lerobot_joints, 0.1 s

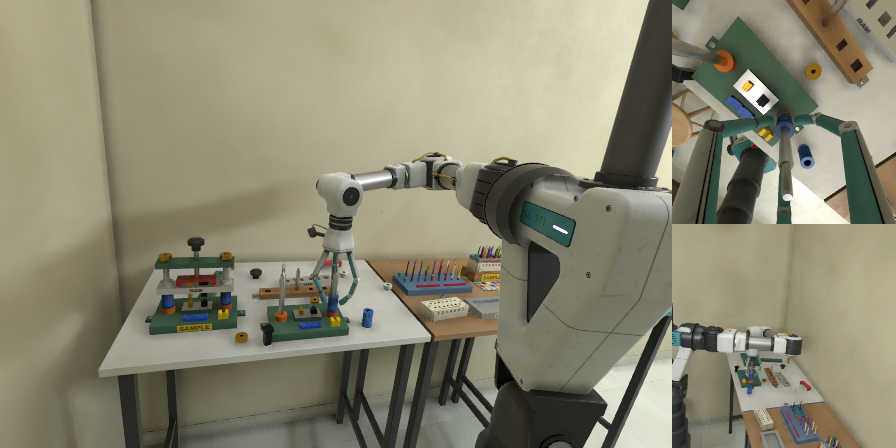R joints 94 89 -102 123 -96 83 -1, 337 -367 75, -1 -1 -100, -81 -59 1, 36, tips 0 -24 199, 21 12 200, -21 13 200. Torso joints 359. Base. Camera 321 417 515, 3 -96 -28, -99 -7 10
{"j1.pos": 93.7, "j2.pos": 89.0, "j3.pos": -101.5, "j4.pos": 123.3, "j5.pos": -95.9, "j6.pos": 82.7, "j7.pos": -1.3, "grip.pos": 21, "thumb_x.pos": 0.0, "thumb_y.pos": -24.5, "thumb_z.pos": 199.2, "index_x.pos": 21.2, "index_y.pos": 12.3, "index_z.pos": 199.7, "middle_x.pos": -21.3, "middle_y.pos": 12.6, "middle_z.pos": 199.7, "t1.pos": 359.5, "forward.pos": 0.0, "left.pos": 0.0, "turn_left.pos": 0.0}

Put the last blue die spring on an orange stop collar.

{"j1.pos": 95.5, "j2.pos": 89.5, "j3.pos": -99.1, "j4.pos": 124.0, "j5.pos": -93.6, "j6.pos": 86.3, "j7.pos": -1.3, "grip.pos": 21, "thumb_x.pos": 0.0, "thumb_y.pos": -24.5, "thumb_z.pos": 199.2, "index_x.pos": 21.4, "index_y.pos": 12.3, "index_z.pos": 199.7, "middle_x.pos": -21.0, "middle_y.pos": 12.2, "middle_z.pos": 199.6, "t1.pos": 359.5, "forward.pos": 0.0, "left.pos": -0.1, "turn_left.pos": 0.0}
